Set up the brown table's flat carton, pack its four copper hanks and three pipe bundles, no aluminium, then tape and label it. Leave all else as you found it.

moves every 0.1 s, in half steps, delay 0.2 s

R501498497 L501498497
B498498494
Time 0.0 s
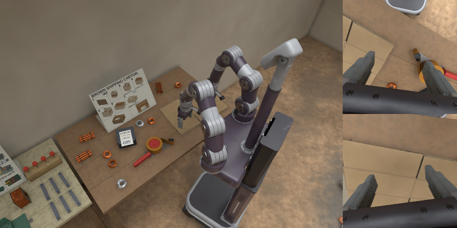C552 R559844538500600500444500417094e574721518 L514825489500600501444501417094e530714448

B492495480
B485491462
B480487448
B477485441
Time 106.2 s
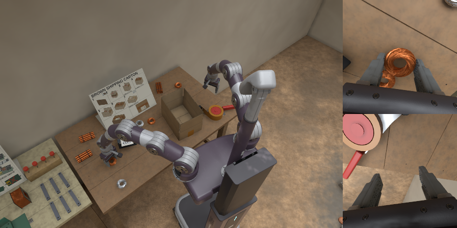C552 R566839569507598516411499545072e576738506 L399867441499600500445499417057e442756424

hold
hold
L545474509501504502500
L590454519501506502500
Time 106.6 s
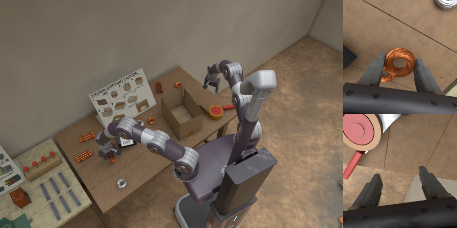C552 R566839569507598516411499545072e576738506 L399860441500600500445499417057e443752424

L611444523502508503500
L611448523501510502500
L608450522501512502500
L605450521501514502500
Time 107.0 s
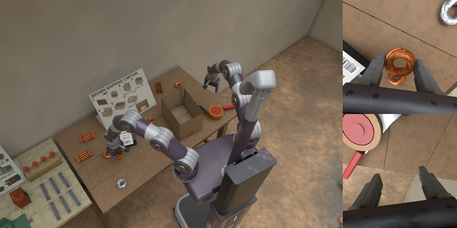C552 R566839569507598516411499545072e576738506 L413853445497600501441499419057e451739426

L605448521503514501500
L608448522502516499500
L608448522502520499500
L608450522503522501500
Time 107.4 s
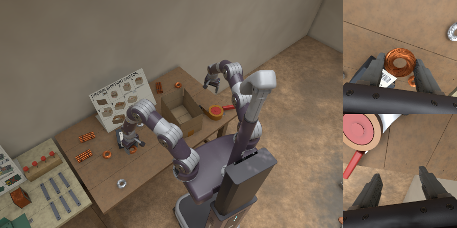C552 R566839569507598516411499545072e576738506 L436842450495600502434498425057e466725429

L608450522503524501500
L608450522503526501500
L607450525504530500500
L607450525503532498500
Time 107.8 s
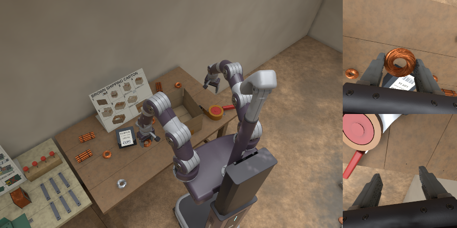C552 R566839569507598516411499545072e576738506 L455833455493600504425498434057e484714429

L609450524503534498500
L608450522503534498500
L609450524503536498500
L609452524505536497500
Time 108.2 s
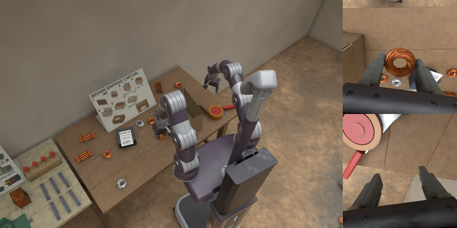C552 R566839569507598516411499545072e576738506 L478823461493599507412498452057e500706423

L609450524505536497500
L601454522502534496500
L566470514502522496500
hold
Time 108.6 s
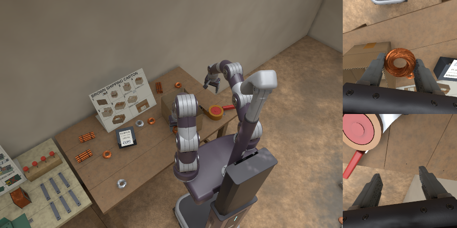C552 R566839569507598516411499545072e576738506 L504811467495599513402498480057e511702415

hold
hold
hold
L501496497
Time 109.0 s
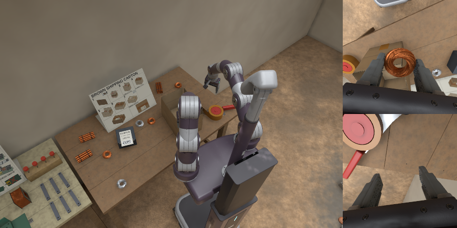C552 R566839569507598516411499545072e576738506 L512808469498599514401500489057e513701413

B501498503
B505493512
B511485525
B516476538
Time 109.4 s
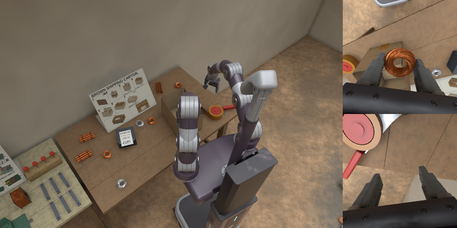C552 R566839569507598516411499545072e576738507 L512808469498599514401500489057e513701413

B521469550
R504502502500500500500 B526463560
B531458568
B533455573
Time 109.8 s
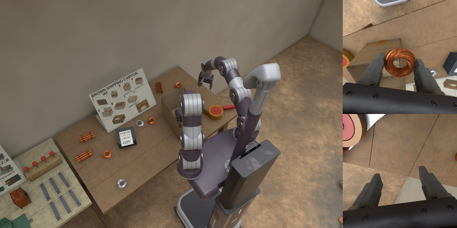C552 R556839576505598517407499537072e570738518 L511808472497599514402500481057e517701418

B535454577
B534454576
B533455574
B531458570
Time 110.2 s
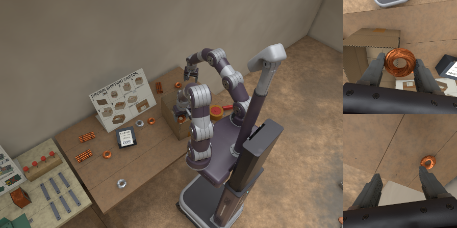C552 R530839593502598518402499518072e555738538 L507808482494599513408500461057e525701430

B529461564
B524467554
B519473544
B513480532
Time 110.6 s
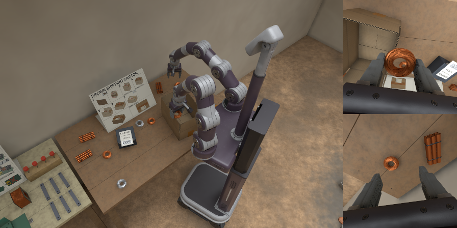C552 R499839603498598518400499496072e536738555 L501808490492599511419500442057e529701443

B508488519
hold
hold
R501496497
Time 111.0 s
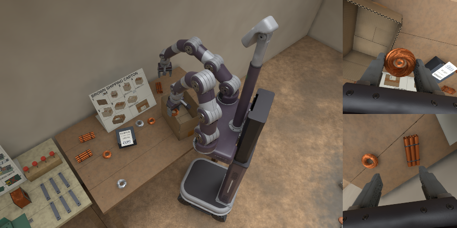C552 R481839606496598517401499484072e526738561 L497808494490599510426500432057e531701449

hold
hold
hold
hold
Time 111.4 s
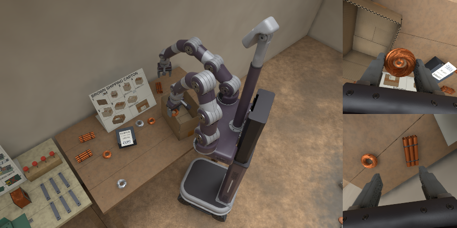C552 R481839606496598517401499484072e526738561 L497808493490599510426500432057e530701449

hold
R477538511499500510500 L505508544500510500500
R452580528497500518500 L508520593500520500500
R442600539496500521500 L508528616500524500500
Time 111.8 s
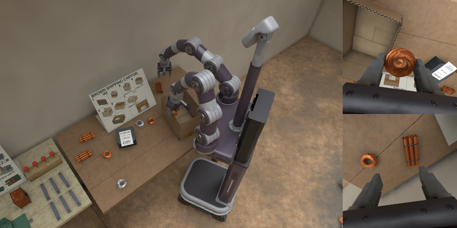C552 R481839606496598517401499484072e526738561 L496808494490599510426500432057e530701449

R447592536496498521500 L509526618502522499500
R467554519499498514500 L511524614504520500500
L514524610504518500500
R501494497 L513524609503514501500
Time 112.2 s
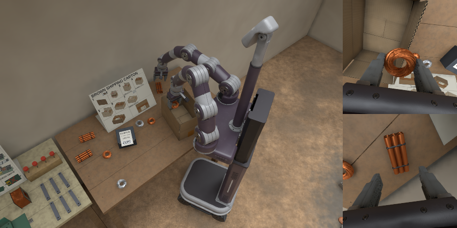C552 R470858613483598514402486484072e521757568 L497813516492599510417499444057e525707466

L510530601503512501500
L506564566
L503598524
L500612500503502501500
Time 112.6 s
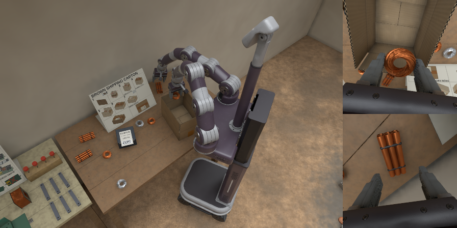C552 R469860613481597514403483483072e521760569 L499818537493599511412499453057e522718483

L500614493
L502610492
L503606494
L502598496
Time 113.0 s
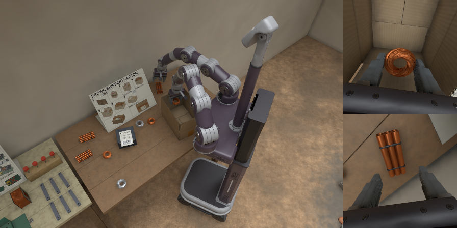C552 R468860614480597514403483483072e521760569 L499839543494599512411500455057e519732495

L502590496
L501576495
L501558495
L501532497
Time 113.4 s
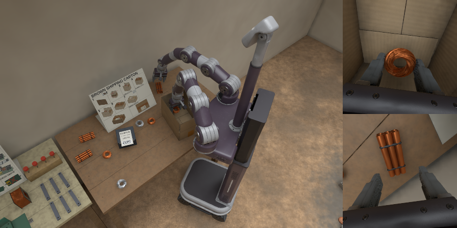C552 R469860614480597514403483483072e521760569 L500864543494599512411499455057e516747502

hold
hold
hold
hold
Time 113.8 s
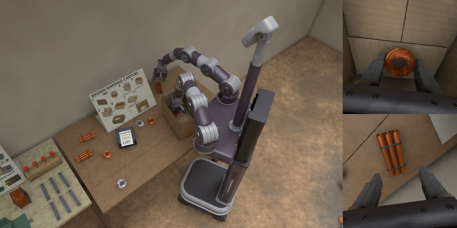C552 R469860614480597514403483483072e521760569 L500872543493599512411500455057e515754505

hold
R500496496 L499498494
hold
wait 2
R501528506 L501500497500500500510
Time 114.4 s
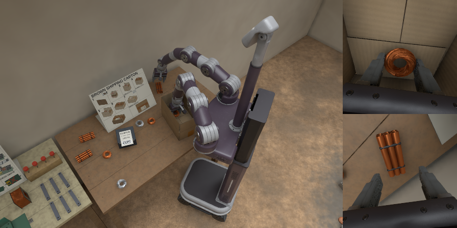C552 R468860613480597514403483483072e521759569 L499872543493599512411500455057e515754504

R501556513 L501498497500500500509
R501564509
R499552503 L502492499
R501532497 L502464499
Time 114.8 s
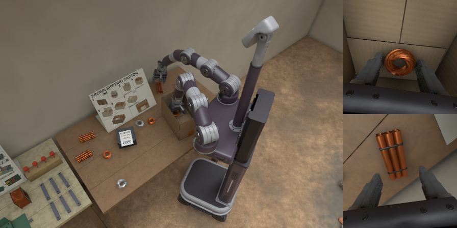C552 R468866615481597514403483483072e520766570 L499872542493599512411500455066e515754504

R502512496501500502465 L501430497
R502502496 L501404497
L502388499
L500378500
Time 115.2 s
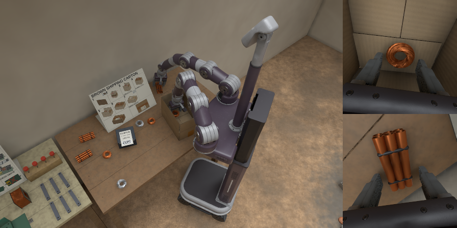C552 R468874616481597514403483483072e520773571 L499867543493599512411500455066e516748502

L500374500
L500372500499500498500
R501494497 L494376497499502498500
R501470497 L453412479497514499500
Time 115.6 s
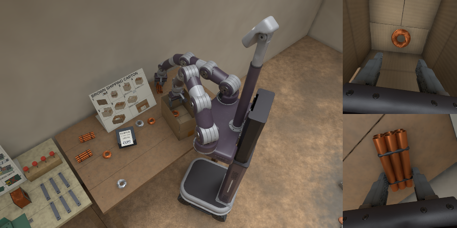C552 R468874616480597514403483483048e520773571 L499843543493599513411500455066e519730493

R501442497 L410452462493526500503
R498426497 L388476452493536500500
R501426497 L384486450494542501508
R501450497 L386500451493548504500
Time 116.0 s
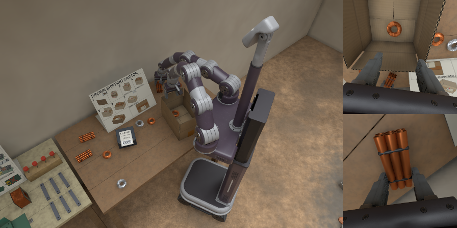C552 R469869616480597514403483483046e520768571 L490821539495599512407499464067e517721484

L394522453493552504506
L418560463492556502500
L445596474491558501504
L472616484491556501500
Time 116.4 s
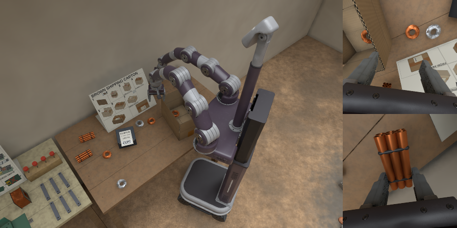C552 R468859615480597514403483483046e521760570 L466821529497600508400498498081e504724480

L488624491493552500500
L492624495496546500500
L491616496497542502500
L492574495499526503500
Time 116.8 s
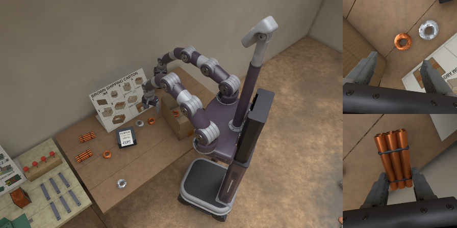C552 R468860616480597514403483483046e521760570 L458844526501600502408500538085e493741486

hold
L501502497
hold
R505490492 L501504497
